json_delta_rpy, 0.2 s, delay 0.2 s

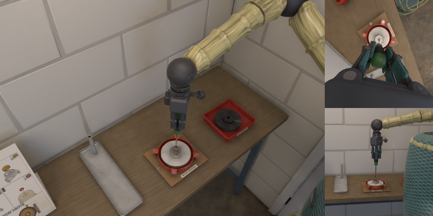R 675 -84 254, -1 0 -100, -27 96 0, 28. Base. Camera 462 503 1042, 28 -59 -76, -91 -42 0

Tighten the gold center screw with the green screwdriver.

{"arm": {"position": {"x": 0.0, "y": 1.0, "z": -1.1}, "rotation": {"roll": -0.3, "pitch": -0.1, "yaw": -9.6}, "grip": 0.00}}
